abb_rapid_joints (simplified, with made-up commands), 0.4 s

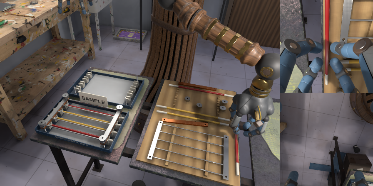R joints 84 65 -101 133 64 -100 -41, 462 -352 237, 0 0 -100, 0 100 0, 195, tips 0 -110 179, 109 0 179, 0 109 179, -109 0 179. L joints 26 68 99 70 -71 -75 69, 404 850 83, 0 0 -100, 98 -19 0, 28, tips 0 24 179, 24 0 179, 0 -24 179, -24 0 179. Torso joints 490. Camera 1049 1027 730, -48 -59 -65, -77 63 -1
T_ROB_R: MoveAbsJ [84.3,64.7,-100.7,132.9,64.2,-99.7,-41.2], v10, fine, tool0;
T_ROB_R: g_MoveTo 195.4;
T_ROB_R: Set_thumb [0.0,-109.6,178.9];
T_ROB_R: Set_index [109.4,0.0,179.0];
T_ROB_R: Set_middle [0.0,109.4,179.0];
T_ROB_R: Set_ring [-109.4,0.0,179.0];
T_ROB_L: MoveAbsJ [25.8,67.6,99.3,70.1,-71.1,-74.7,68.8], v10, fine, tool0;
T_ROB_L: g_MoveTo 27.6;
T_ROB_L: Set_thumb [0.0,23.6,179.0];
T_ROB_L: Set_index [23.6,0.0,179.0];
T_ROB_L: Set_middle [-0.1,-23.5,178.9];
T_ROB_L: Set_ring [-23.7,-0.3,178.7];
Set_torso [489.9];

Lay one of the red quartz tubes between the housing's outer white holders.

T_ROB_L: MoveAbsJ [26.3,66.8,99.3,68.9,-70.7,-74.0,69.4], v30, fine, tool0;
T_ROB_L: g_MoveTo 27.7;
T_ROB_L: Set_thumb [0.0,24.1,179.1];
T_ROB_L: Set_index [24.4,-0.4,179.3];
T_ROB_L: Set_middle [0.0,-24.0,178.8];
T_ROB_L: Set_ring [-24.4,-0.3,178.9];
